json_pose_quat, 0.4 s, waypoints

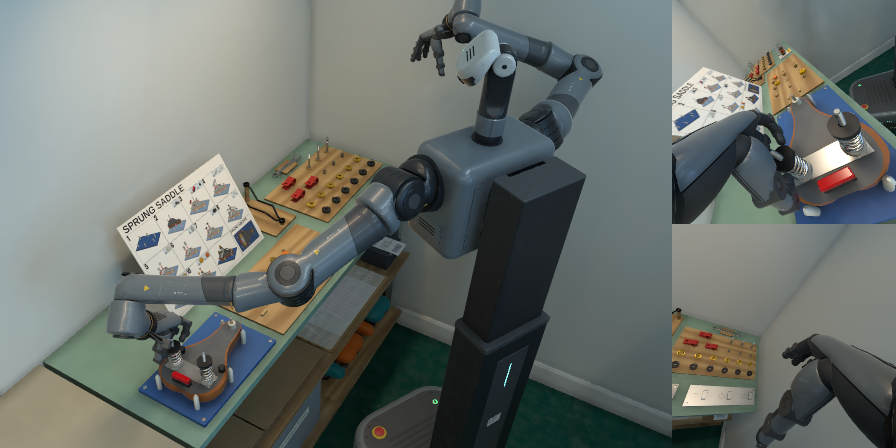R 551 -253 501, 0 0 -100, 100 0 0, 96, tips 17 -13 122, 29 106 123, 6 107 125, -18 107 121. L 251 704 109, 0 -1 -100, -60 80 0, 27, tips 17 -17 108, 27 -76 109, 6 -44 74, -13 -40 66. Base. Camera -789 953 1287, 65 -44 -62, -54 -84 3
{"right": {"position": [0.551, -0.253, 0.501], "rotation": [0.000, -0.708, -0.707, 0.000], "gripper": 0.096, "thumb": [0.017, -0.013, 0.122], "index": [0.029, 0.106, 0.123], "middle": [0.006, 0.107, 0.125], "ring": [-0.018, 0.107, 0.121]}, "left": {"position": [0.251, 0.704, 0.109], "rotation": [0.001, 0.319, -0.948, 0.003], "gripper": 0.027, "thumb": [0.017, -0.017, 0.108], "index": [0.027, -0.076, 0.109], "middle": [0.006, -0.044, 0.074], "ring": [-0.013, -0.040, 0.066]}, "base": [0.000, 0.000, 0.000]}

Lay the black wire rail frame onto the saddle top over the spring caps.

{"right": {"position": [0.551, -0.254, 0.501]}, "left": {"position": [0.251, 0.704, 0.139], "rotation": [0.001, 0.319, -0.948, -0.006], "thumb": [0.017, -0.016, 0.108], "index": [0.026, -0.076, 0.109], "middle": [0.006, -0.044, 0.075], "ring": [-0.013, -0.040, 0.067]}, "base": [0.000, 0.000, -0.001]}
